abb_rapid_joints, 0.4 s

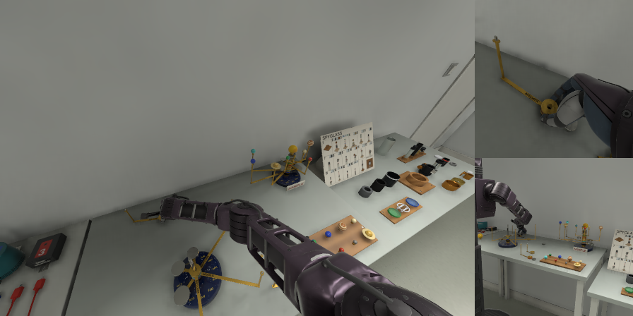R joints 55 1 -78 54 25 -46 81, 602 115 14, 4 37 -93, 100 -10 0, 18, tips 13 16 105, 13 57 106, 5 36 62, -8 34 55, -18 33 50. Torso joints 703. Base. Camera 131 -33 636, 72 -29 -63, -38 -93 0
MoveAbsJ [55.3,1.0,-77.9,54.5,24.8,-45.6,81.4], vmax, fine, tool0;
g_MoveTo 17.8;
Set_thumb [12.9,16.1,104.8];
Set_index [13.1,56.9,105.5];
Set_middle [5.0,36.2,61.8];
Set_ring [-8.3,34.1,55.0];
Set_little [-18.2,32.5,50.2];
Set_torso [703.0];
Set_base [0.0,0.0,0.0];

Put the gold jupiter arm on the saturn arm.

MoveAbsJ [59.0,5.4,-78.4,65.3,27.8,-52.8,82.8], vmax, fine, tool0;
g_MoveTo 1.1;
Set_thumb [13.9,34.4,100.5];
Set_index [15.4,39.0,100.2];
Set_middle [5.1,36.3,56.6];
Set_ring [-8.3,34.1,50.9];
Set_little [-16.6,32.5,46.7];
